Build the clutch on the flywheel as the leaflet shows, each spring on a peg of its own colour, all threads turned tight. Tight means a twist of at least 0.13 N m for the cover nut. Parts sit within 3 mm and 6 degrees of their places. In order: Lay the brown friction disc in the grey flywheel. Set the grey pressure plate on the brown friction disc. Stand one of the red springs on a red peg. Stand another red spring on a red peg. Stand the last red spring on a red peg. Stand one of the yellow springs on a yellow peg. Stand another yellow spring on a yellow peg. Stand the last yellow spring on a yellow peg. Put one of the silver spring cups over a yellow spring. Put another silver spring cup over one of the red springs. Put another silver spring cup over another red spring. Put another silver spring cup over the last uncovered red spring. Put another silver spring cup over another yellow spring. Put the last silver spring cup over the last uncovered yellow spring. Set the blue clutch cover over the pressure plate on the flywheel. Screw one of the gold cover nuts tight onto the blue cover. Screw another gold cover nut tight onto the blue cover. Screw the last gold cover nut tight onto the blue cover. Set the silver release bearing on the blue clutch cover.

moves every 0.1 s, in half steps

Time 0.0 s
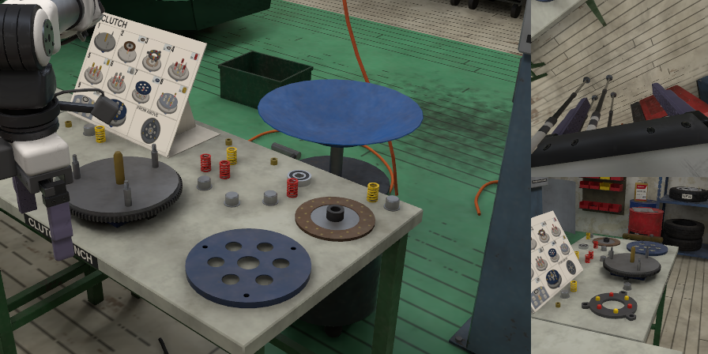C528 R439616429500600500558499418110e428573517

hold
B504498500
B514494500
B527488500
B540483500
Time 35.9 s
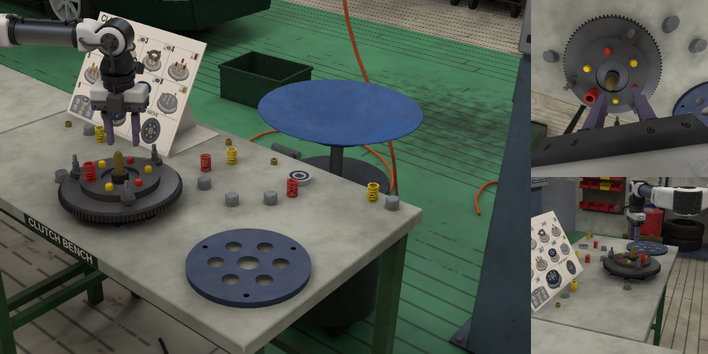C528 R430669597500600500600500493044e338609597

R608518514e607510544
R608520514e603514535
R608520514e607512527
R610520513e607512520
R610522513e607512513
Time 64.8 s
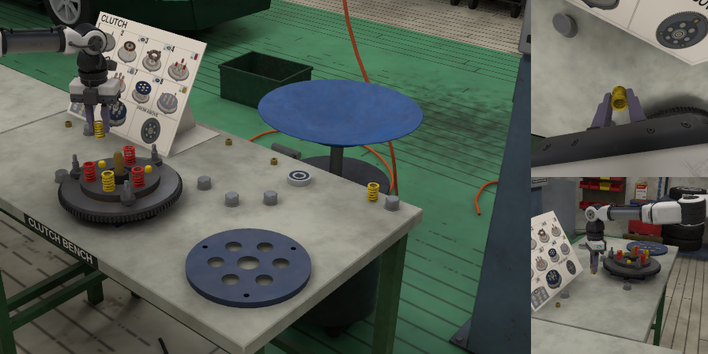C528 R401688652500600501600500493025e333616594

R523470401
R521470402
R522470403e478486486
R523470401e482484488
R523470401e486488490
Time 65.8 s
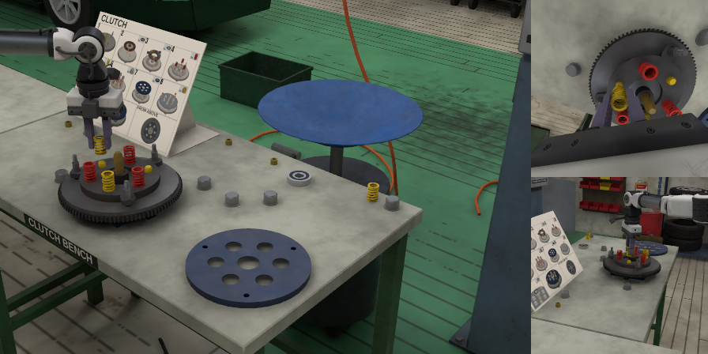C528 R411678609500600500600500493025e324612588

hold
hold
R500500500
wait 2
R500508500
R500516500
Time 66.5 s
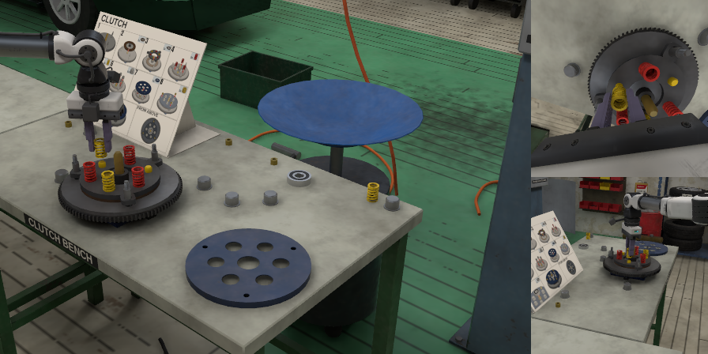C528 R411680609500600500600500493025e324613588

R500524500
R500526500501500502500
R500524500
R500518500500500500513
R500510500
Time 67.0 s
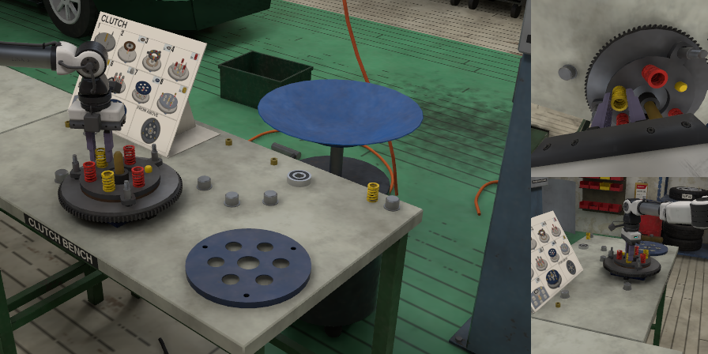C528 R411686609500600500600500493025e325616588

hold
R500502500
hold
hold
hold
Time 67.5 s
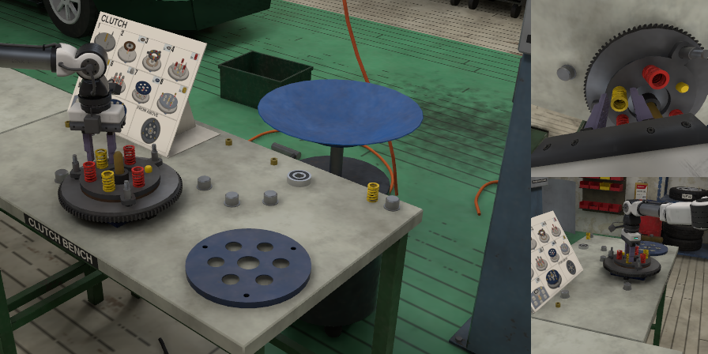C528 R411686609500600500600500493038e325617588

R500484500
R500466500e500476503
R500438500e494462502
R506420498e505458507
R537432494e529468524
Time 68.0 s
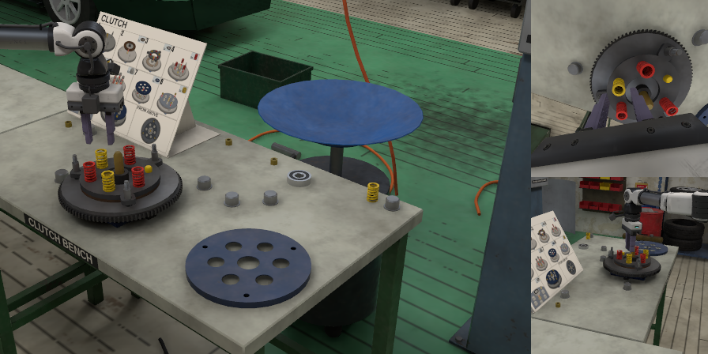C528 R412672609500600501600500493038e324610589

R573462485e562486542
R595494482e586502552
R604516481e597512551
R604528481e603520545
R604532481e603518538
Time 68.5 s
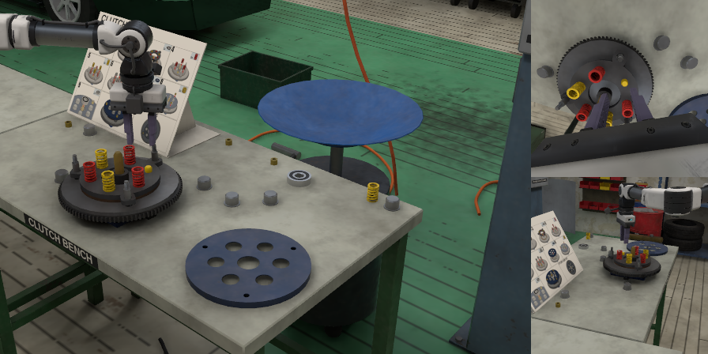C528 R438674605500600500600500493038e346610601

R598534480
R591530483
R567520487
R543514492
R519506496
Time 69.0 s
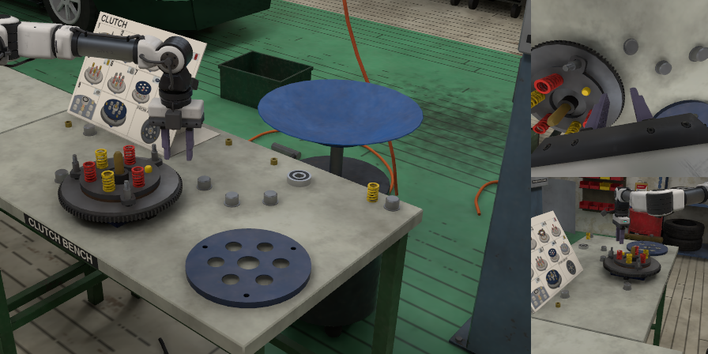C528 R456680601500600500600500493038e366615606

hold
hold
B501500500
B509500500
B524501500
B540502500
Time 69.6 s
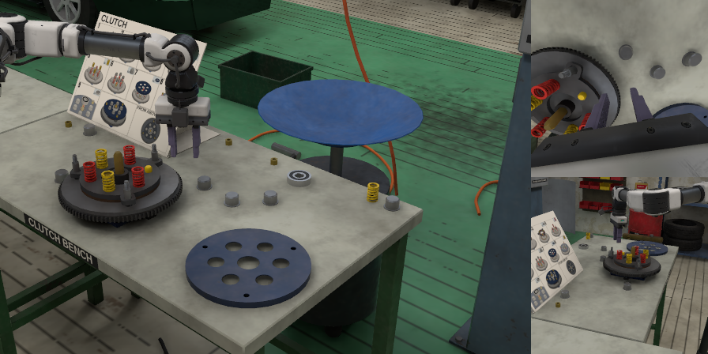C528 R461679605500600501600500493038e370615608

B551503501
B554503501
R500500500 B549503501
B537503500
B521502500
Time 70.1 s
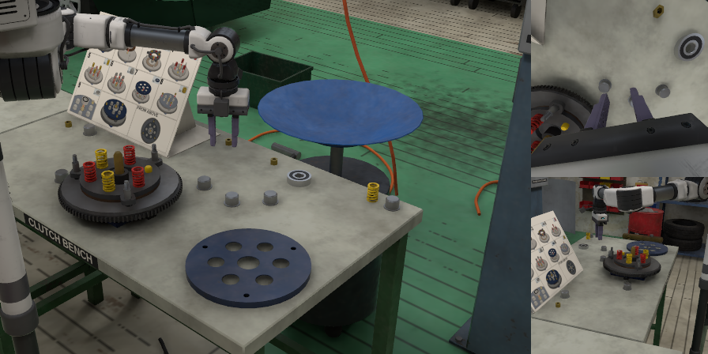C528 R481680621500600500600500494038e390615624

hold
hold
hold
hold
hold
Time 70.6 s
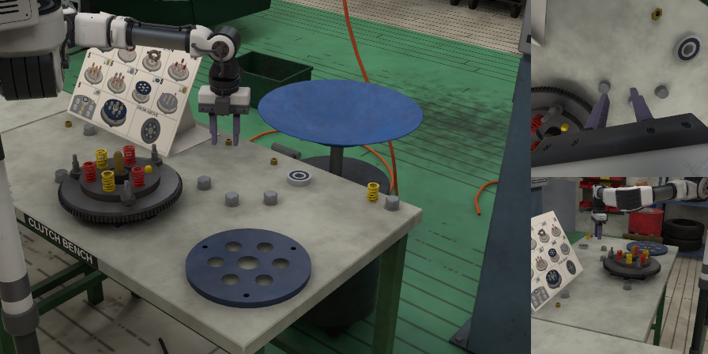C528 R480680621500600500600500494038e391615625

hold
hold
R513502498500496500506
R533502494498492501500
R560504487496484501500
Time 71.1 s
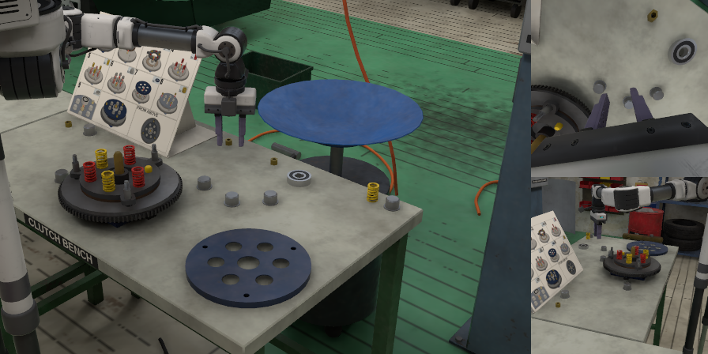C528 R485680620500600499600500498041e394616626

R583506483494474499500
R597506478492468499500e594514498
R600506479492466499500e593510493
R598506480493464497500e590510488
R597506481493462497500e586514483
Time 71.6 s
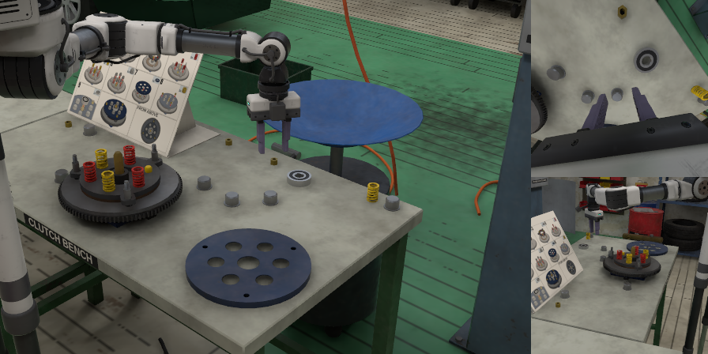C528 R510681615502600492596500528044e417619625

R595506479492462496500e579512481
R594506480492464496500
R592504482494464495500
R592504482494464495500
R595504482494464495500
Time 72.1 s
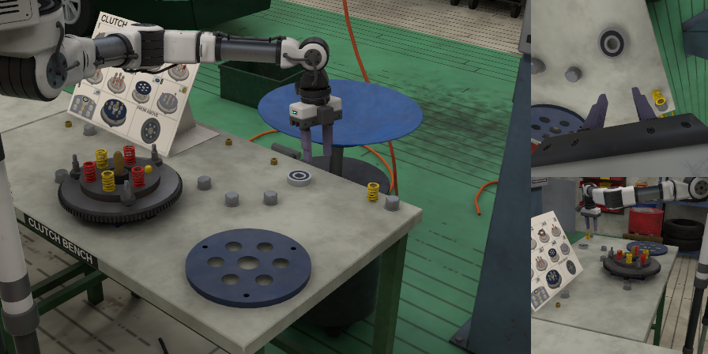C528 R535683610509599487581500558044e438622618

R598506483494464495500e576500461
R602506482494464492500e579498456
R605508482494464492500e581500448
R598520483497468492500e575506443
R583532486498472494500e565510442
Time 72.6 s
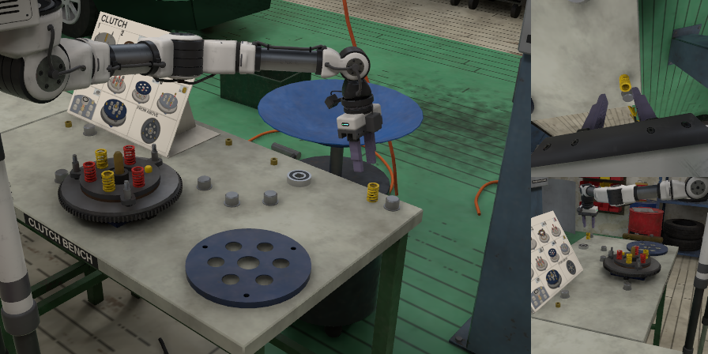C528 R561687605518597486559501580044e460623605

R549536493499484496500e538512461
R517532500
R502520503
hold
hold
hold
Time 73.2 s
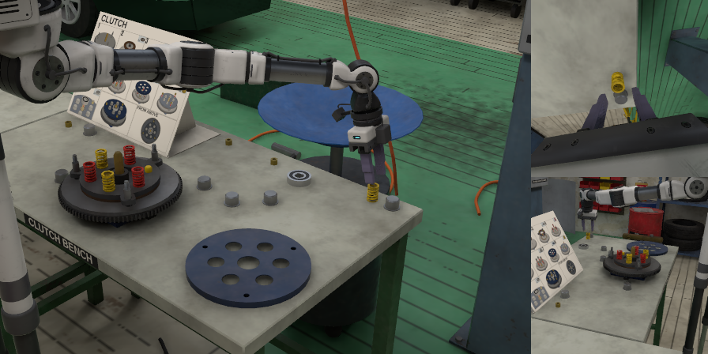C528 R565692605520597486556500583044e465625599

hold
R498508501
R498520501
R498536501
R499544498
R499538498
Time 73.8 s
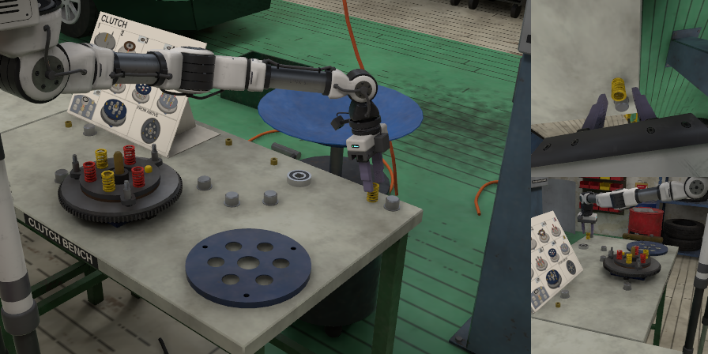C528 R565699605520597486556500583044e465629598

R500526500
hold
R500504500
hold
R500500500500500500472
hold
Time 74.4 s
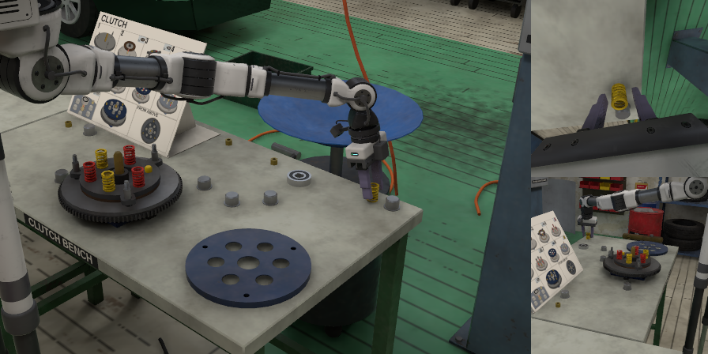C528 R565702605520597487556500583044e466630597

hold
hold
hold
hold
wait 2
R500484500
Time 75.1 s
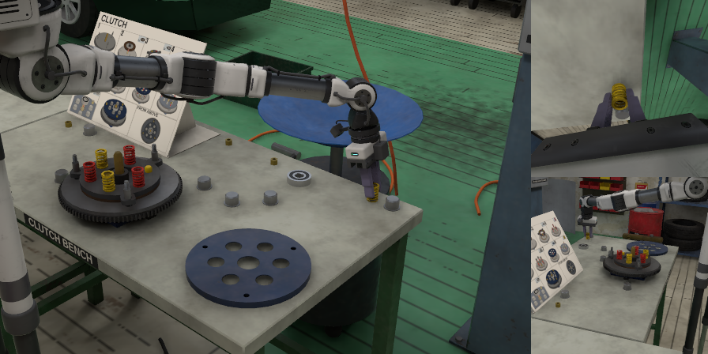C528 R565702605520597486556500583025e466630597

R494470499
R464460501500506500500e457484547
R431460502500514500500
R403466505498520501500
R391476501498524501500
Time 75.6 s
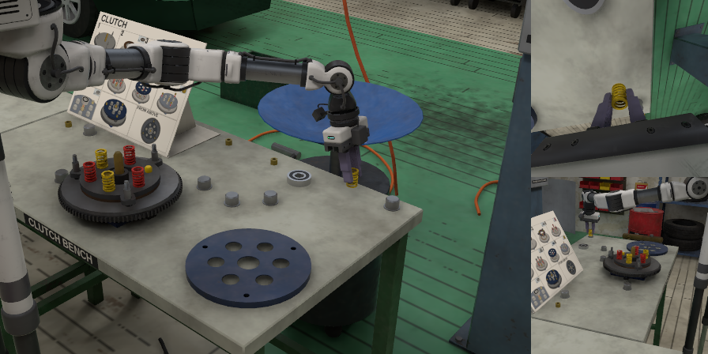C528 R550692605519597485564499577025e452628609

R388482501498526501500e395502557
R388482501498528501500e399498547
R386482502498528501500e400498539
R385484500498528501500e400500531
R386482502498530501500
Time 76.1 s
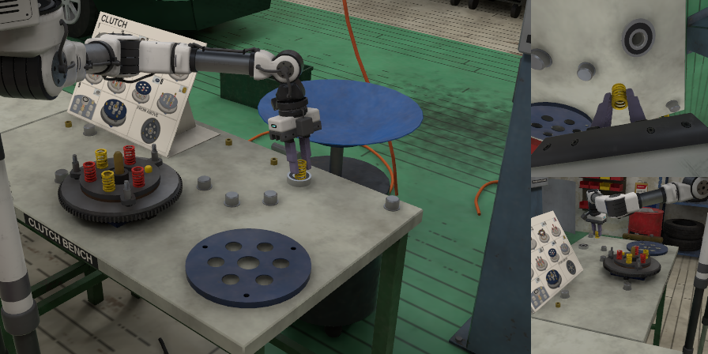C528 R520688605515597481581499559025e424628621

R385482503500532503500
R386482502500530503500
R386482502500530500500e403490507
R386482502500532500500e402486503
R386482502498532501500e403486497
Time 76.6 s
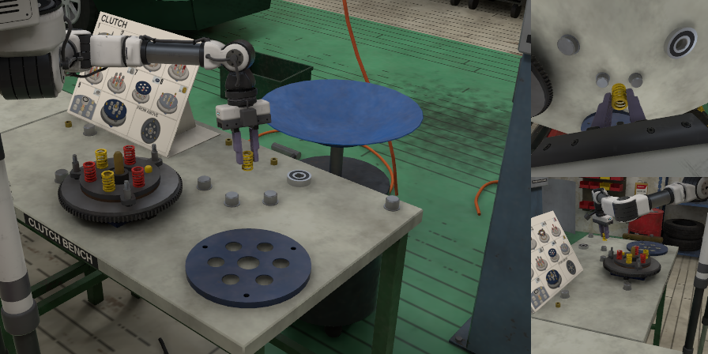C528 R491683605509597478594499534025e398627624

R386482502498530501500e403488490
R387482503498528501500e402482486
R386482502498528501500
R387482503498528501500
R387482503500528500500
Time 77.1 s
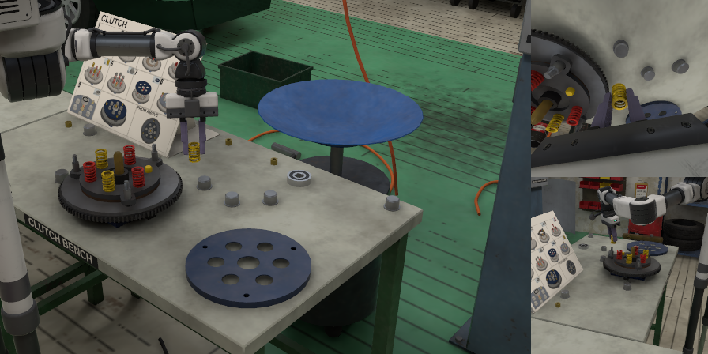C528 R461678606503597476600499509025e372623619

R387482503500526500500
R390486504500522503500
R402492503500518503500e419480454
R437506501498512501500
R474520501
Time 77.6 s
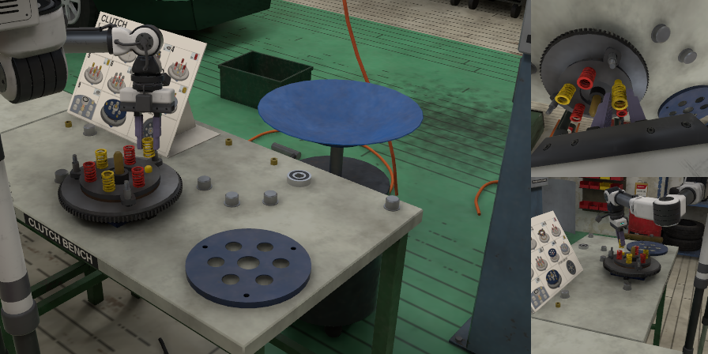C528 R438677606499597476600499493025e350620608

R496518501
hold
R500500500
hold
hold
R500506493502500499500
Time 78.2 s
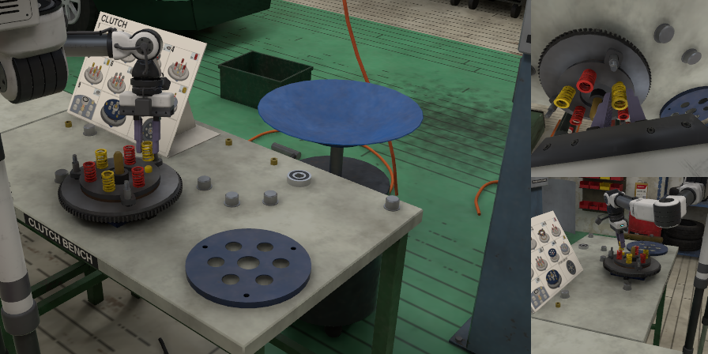C528 R438679606499597476600500493025e350621607

R500510486503500500500
R500520486
R500526493
R499528498
R500522500502500499513
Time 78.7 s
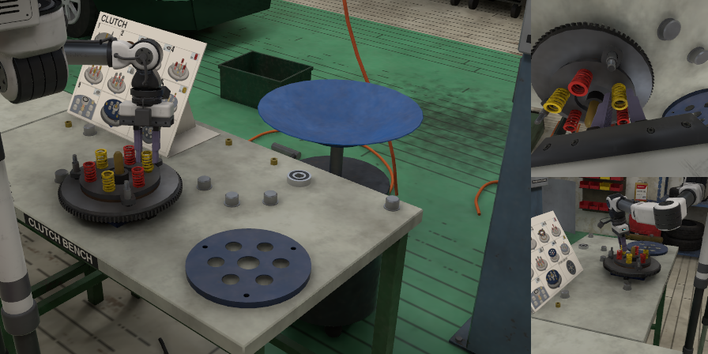C528 R438684604498597477600500493025e350624606

R500512500
hold
hold
hold
hold
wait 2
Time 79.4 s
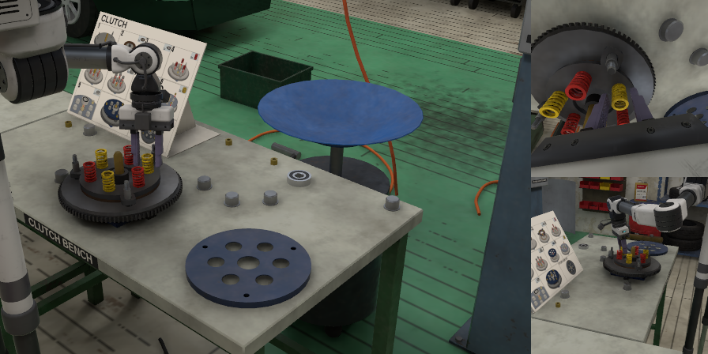C528 R438686604499597478600500493038e349624606

R501486502
R503470500500500500512
R512450499500502500500
R528440498503506500500e530466528
R559458497506514501500
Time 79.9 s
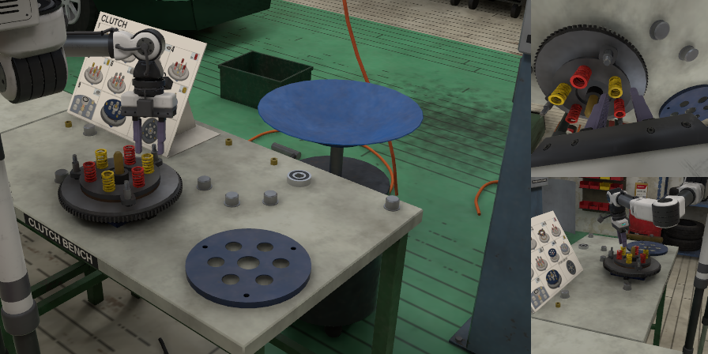C528 R441676604498598478600500492044e352620609

R590488495507520500500
R604508495508522497500
R607512496509524496500
R606512494509526496500e615498539
R606514494510528498500e615494531
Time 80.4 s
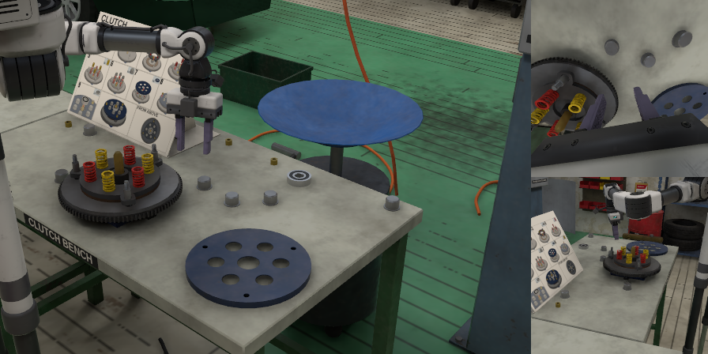C528 R467676603496599486596500471050e380619623

R607514496511528495500e613496521
R607512496511528495500e611498512
R607512496510530493500e608498504
R607514496510530493500e602494499
R607514496511530492500
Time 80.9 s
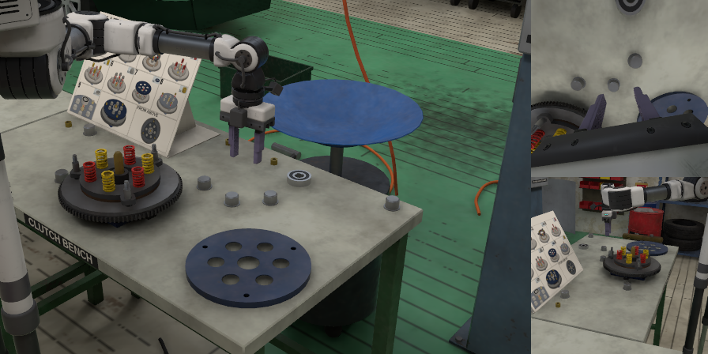C528 R496680601498600496585500447050e410618626

R607512496510532490500
R608512497510532490500
R608512497510530490500
R610512496508530490500e588496472
R610512496508530490500e583496468
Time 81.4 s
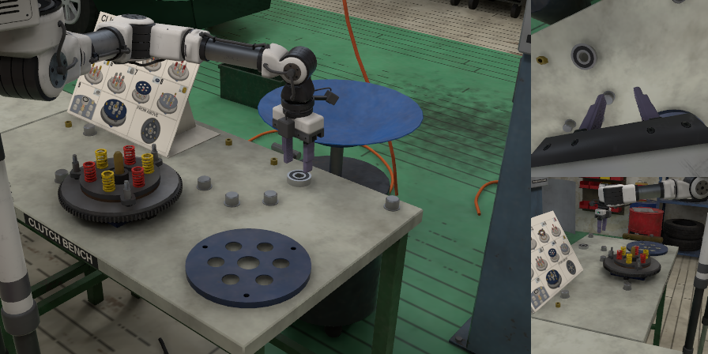C528 R524683600505600504566500425050e435618620

R609512494508530490500e578498465
R609512494506528488500e577504460
R610512496506528488500e574504455
R610512496506528488500e576506449
R609512494505526489500e576506441
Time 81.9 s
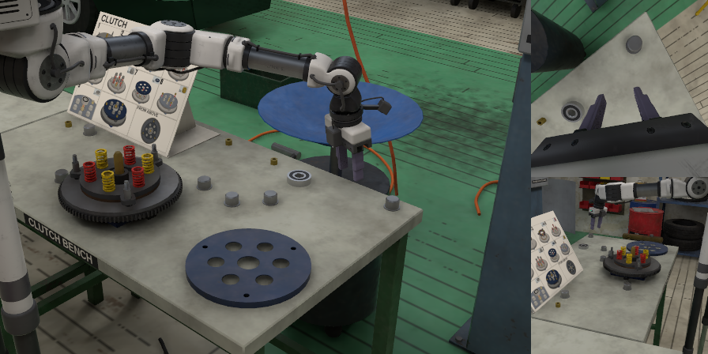C528 R553686598515599507544500410050e456619609

R607514496505524489500e576508434
R597524495503520490500e568512430
R579536498501518492500
R546540499
R517534503502504496500
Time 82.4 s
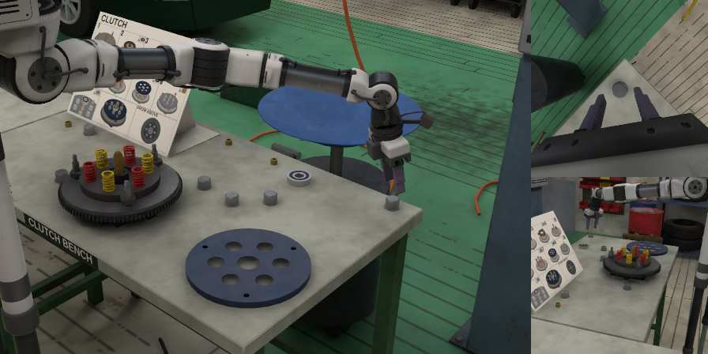C528 R575693597522597506528499404050e473622591

R501520504
hold
hold
hold
hold
R498508501
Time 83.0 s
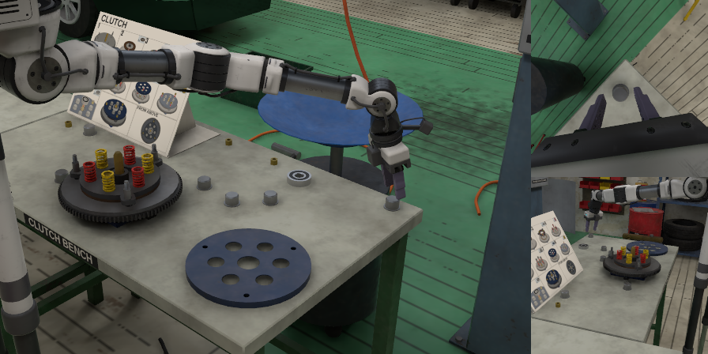C528 R576696597523597507528500404050e473624591

R498516501
R498530501
R498536501
R500532500
R500520500
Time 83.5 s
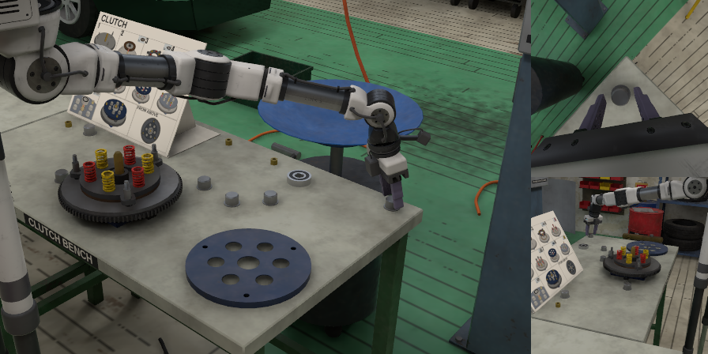C528 R575703598523597507528500404050e473628589

R500510500
R500504500
hold
R500500500500500500471
hold
hold
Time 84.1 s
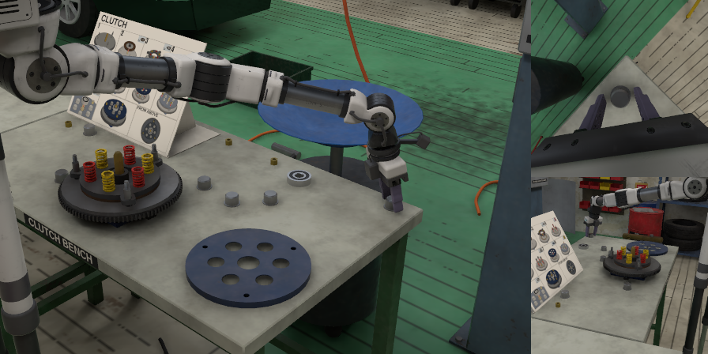C528 R575704597523597507528500404050e474628589

hold
hold
hold
hold
hold
R500484500
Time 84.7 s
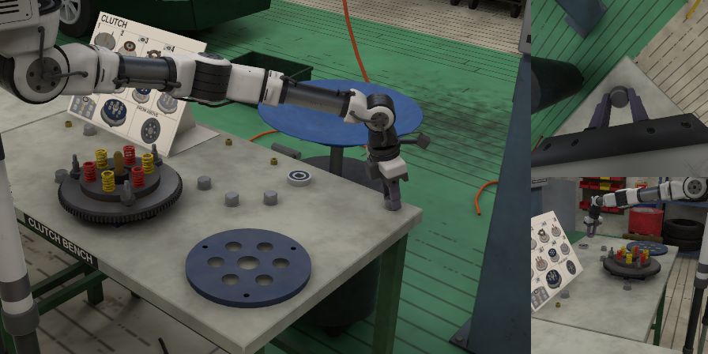C528 R575704597523597507528500404030e474628589

R494468499
R465458503500510500500e461476556
R429458503500520500500
R403464507498528501500
R391472506498532501500
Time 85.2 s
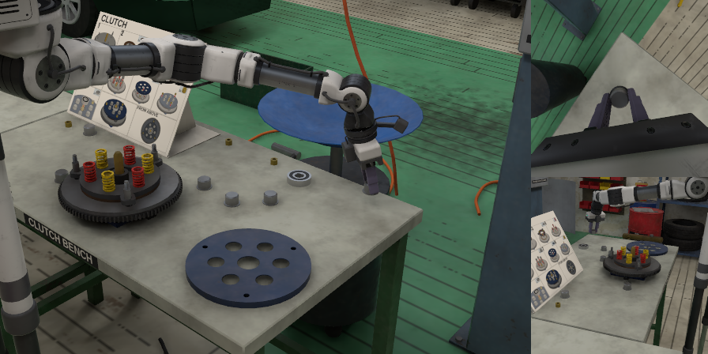C528 R560694598524597503513500401030e460624604

R387478506498536501500e392492576
R386480505498536501500e394488565
R386478505498538501500e396488554
R389480505500540503500e396492544
R389480505500540503500e400488536
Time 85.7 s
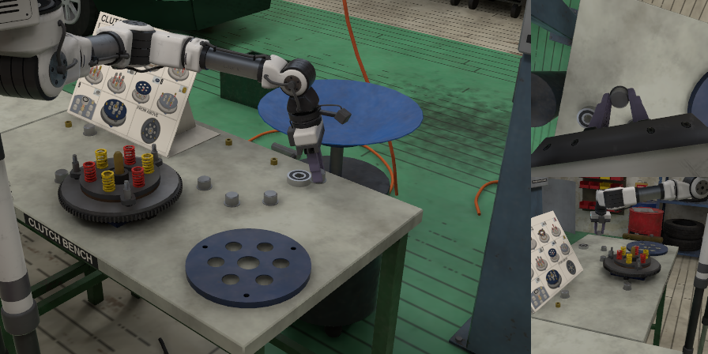C528 R531688599524597495479500402030e432622621

R391480506498540501500e400488529
R393478504498540501500e398486523
R393480504498540501500e401486516
R393480504500540500500e399486510
R394480506500540500500e402486503
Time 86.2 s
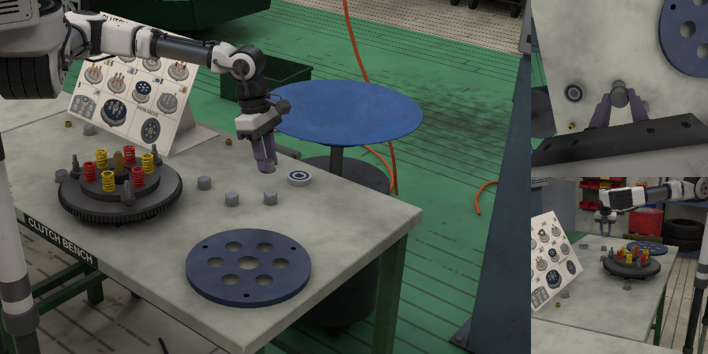C528 R503683600521597488446501416030e405618626

R394480506498540501500e403486497
R393480504498540501500e404482492
R390478507500540500500
R388478508500540500500
R387478506498540501500
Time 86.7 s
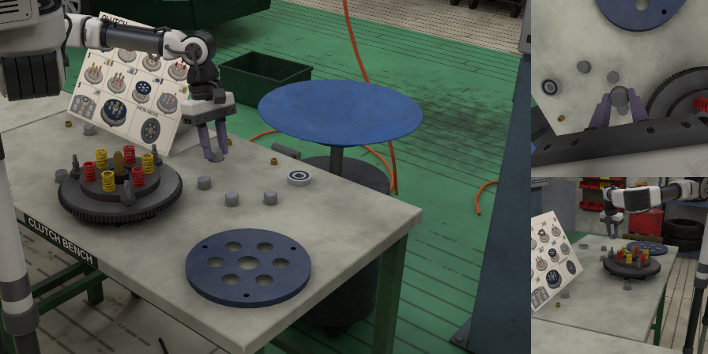C528 R474677602515597481420501440030e378614623

R387478506498538501500e400478465
R385478507500536500500e401476457
R386478509500534500500e401478450
R391480508498532501500e408482445
R401486506498528501500e420484446
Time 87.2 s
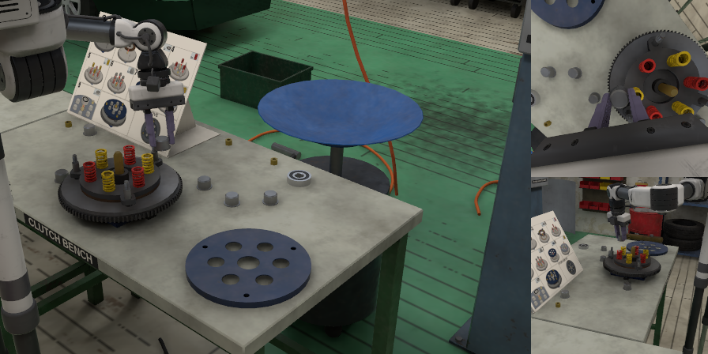C528 R444672603508597477406501467030e352609611

R435504504500516500500e448494461
R472520502
R494516502
R498508501
hold
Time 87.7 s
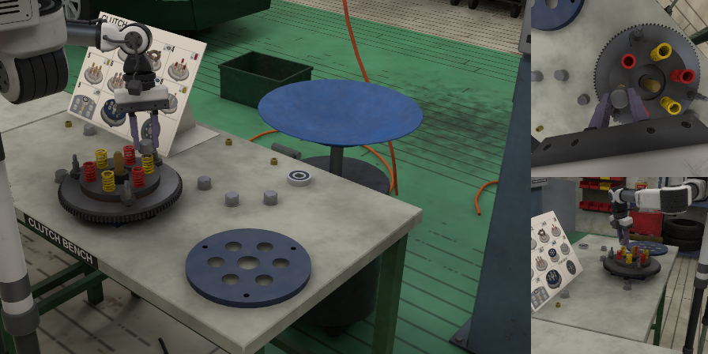C528 R438675604507597477404501472030e345609605

hold
hold
R500510500501500502500
R500522500
R500530500
R500530500
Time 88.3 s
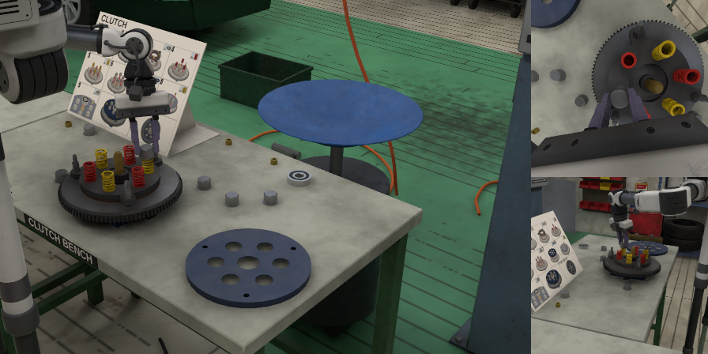C528 R438679604507597478404500471030e346611606

R500526500
R500524500500500500514
R500514500
hold
hold
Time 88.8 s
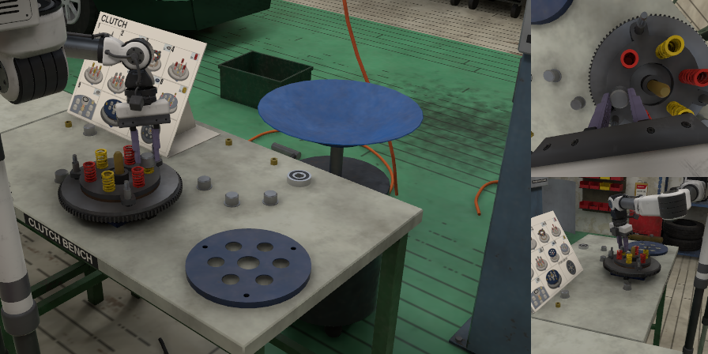C528 R438683604507597477404500472030e346613606

hold
hold
hold
hold
R500484500
R503468500
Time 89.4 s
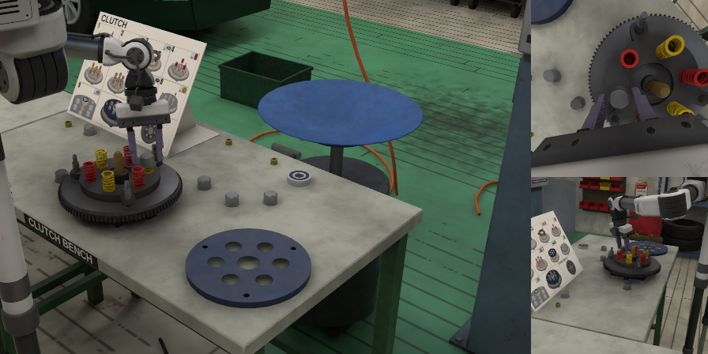C528 R438682604507597477404500471044e346613605

R522454499503500500500e520470518
R548450498504502502500
R579468498507502503500
R601492497507500503500
R611506498508500501500
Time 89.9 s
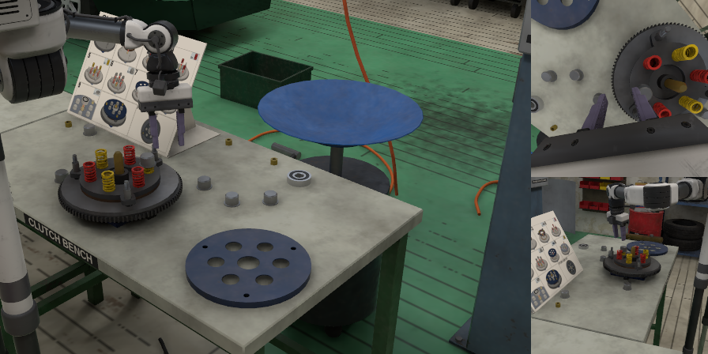C528 R453673603505598482404499472044e361608616

R614508498511500502500e625498552
R613510497511500502500e629494541
R611510498511500502500e624498530
R612510499511500502500e624498520
R614508498511500502500e623498511
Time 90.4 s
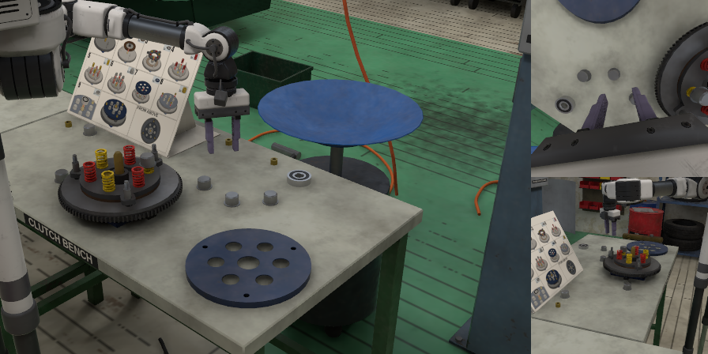C528 R483676603502600491404499472044e395608626

R613508497510500500500e619496502
R611508498510500500500
R608508500508500501500
R599508499508500501500
R575506499
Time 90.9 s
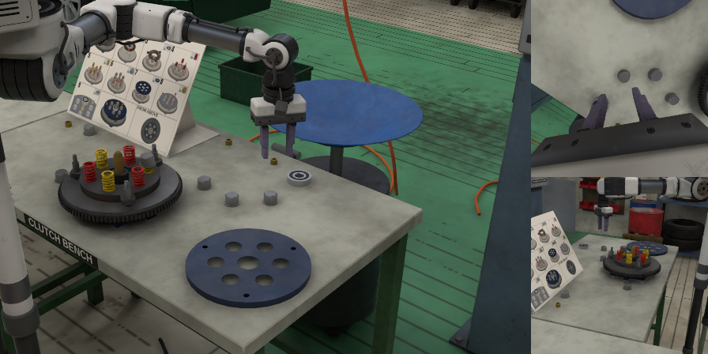C528 R512678602500600499404500472044e426608624

R549504500
R521502502
R506500501
hold
R500500500
B499500500
